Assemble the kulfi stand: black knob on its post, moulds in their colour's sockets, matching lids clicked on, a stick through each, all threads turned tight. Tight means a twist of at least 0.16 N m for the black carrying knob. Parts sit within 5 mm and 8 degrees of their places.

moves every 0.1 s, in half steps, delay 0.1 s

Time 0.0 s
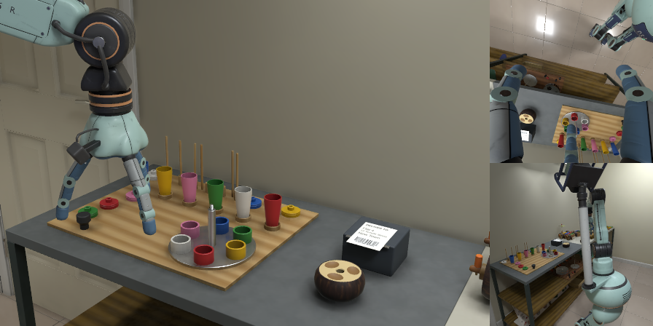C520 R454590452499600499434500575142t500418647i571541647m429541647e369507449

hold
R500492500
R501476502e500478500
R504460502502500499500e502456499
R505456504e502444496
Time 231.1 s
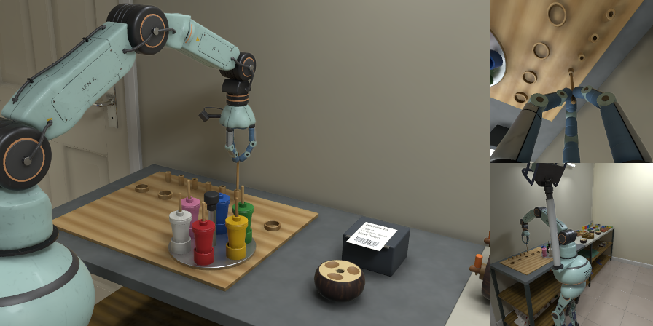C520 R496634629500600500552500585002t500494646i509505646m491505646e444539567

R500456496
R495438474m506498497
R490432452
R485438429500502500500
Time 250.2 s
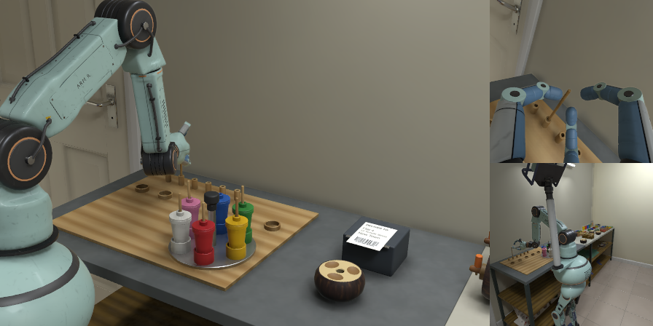C520 R453629650505516599600503494031t500477633i520512633m480511633e437537570

R501474497472488508500
R501474497472488508500
R501476497472488508500
R500478500471488507500
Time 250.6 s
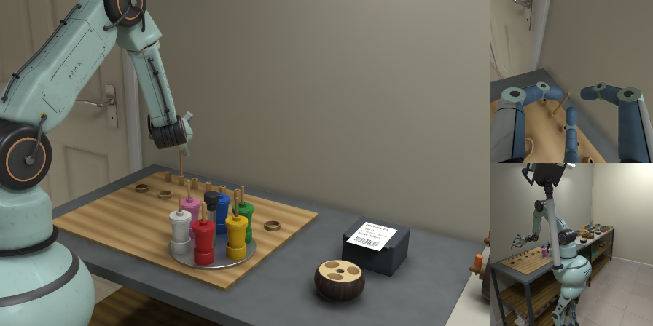C520 R453624649495536593600509502031t500477633i520512633m480511633e434524561

R500480500470488505500
R500480500472488504500
R500482500472490504500
R499484503472492501500
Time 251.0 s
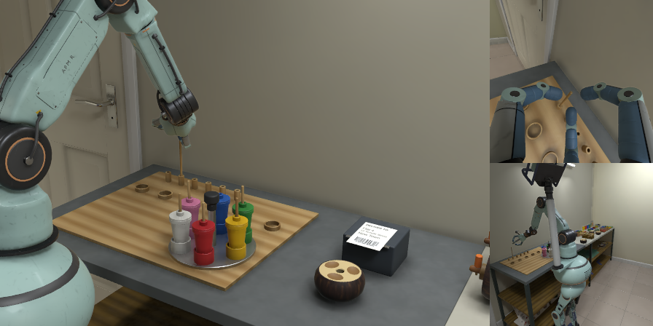C520 R453621648486554583599514508031t500477633i520512633m480511633e431517555

R498486504471492499500
R498486504471490499500
R499488503470492498500
R499490503469494496500
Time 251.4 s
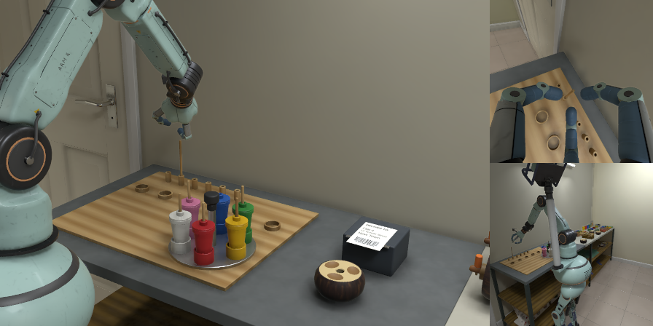C520 R453618649481572566598515511031t500477633i520512633m480511633e427514553

R498490504471492495500
R499494506470492493500
R499496506469494492500
R499496506470496491500
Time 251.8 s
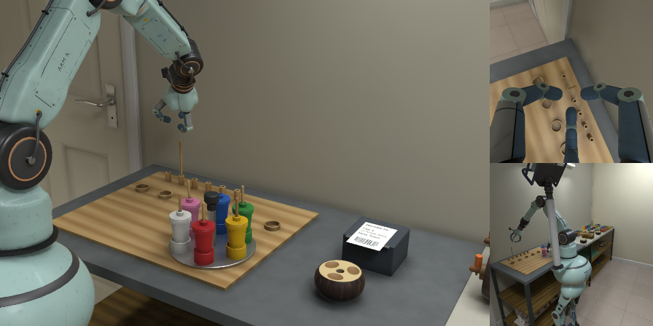C520 R453616650482586547598513513031t500477633i520512633m480511633e425515556

R499494506469496489500
R500496507468494487500
R501498509470494486500
R501498509470494486500
